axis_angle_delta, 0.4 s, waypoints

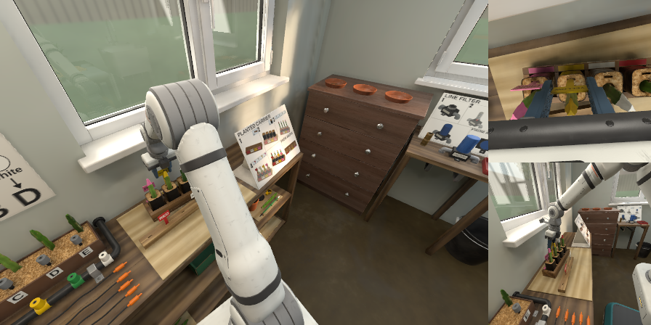R 680 13 180, 28 4 -96, 11 -99 0, 45. Camera -7 100 730, 63 -45 -64, -59 -81 0

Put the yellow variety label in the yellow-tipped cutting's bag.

position: -0.1 0.0 -0.5; gripper: 3.7
